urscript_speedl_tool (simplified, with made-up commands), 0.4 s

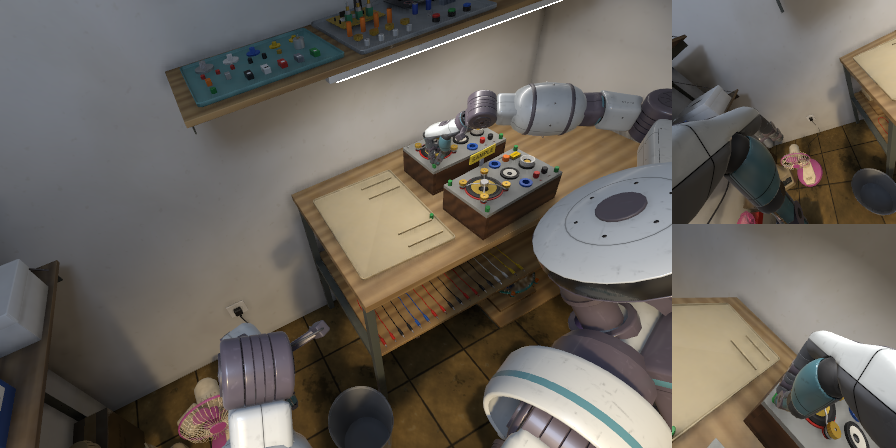R 218 795 1086, -7 100 6, -71 -9 70, 0, tips 21 49 153, 25 65 155, 9 54 89. L -232 652 307, 0 100 0, 69 0 -72, 119, tips 21 14 152, 30 -130 154, 6 -130 154. Base. Camera 944, -11 69 72, 99 16 0

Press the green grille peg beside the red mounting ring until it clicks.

right: speedl(in_tool([-0.005, -0.001, 0.036, 0.00, 0.00, 0.00]), a=5)
right: rq_move(254)
right: set_thumb([0.001, 0.004, -0.001])
right: set_index([-0.001, 0.001, -0.001])
right: set_middle([0.000, 0.000, 0.000])
left: speedl(in_tool([0.000, 0.000, 0.000, 0.00, 0.00, 0.00]), a=5)
left: rq_move(0)
left: set_thumb([0.000, 0.000, 0.000])
left: set_index([0.000, 0.000, 0.000])
left: set_middle([0.000, 0.000, 0.000])
set_base([0.000, 0.000, 0.000])
